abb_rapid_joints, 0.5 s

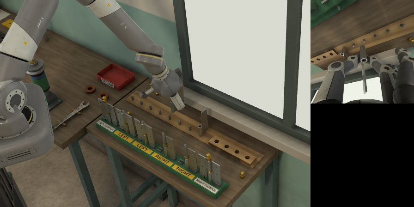R joints -40 49 -31 113 -94 -25 38, 610 141 124, 28 9 -96, -9 99 6, 0, tips 0 -12 176, 30 100 174, 0 10 178, -30 102 173. Torso joints 946. Camera 301 -1243 1365, 12 75 -65, 95 -28 -14
MoveAbsJ [-39.9,48.8,-30.8,113.1,-94.1,-25.2,38.2], vmax, fine, tool0;
g_MoveTo 0.0;
Set_thumb [0.0,-11.9,175.7];
Set_index [30.3,99.8,173.5];
Set_middle [0.0,10.3,177.5];
Set_ring [-30.3,102.1,173.1];
Set_torso [945.7];

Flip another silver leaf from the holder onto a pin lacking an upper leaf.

MoveAbsJ [-44.4,52.1,-41.9,105.2,-110.1,-48.4,84.3], vmax, fine, tool0;
g_MoveTo 0.5;
Set_thumb [0.0,-6.9,173.6];
Set_index [30.3,94.5,175.8];
Set_middle [0.0,2.0,173.7];
Set_ring [-30.3,94.3,176.6];
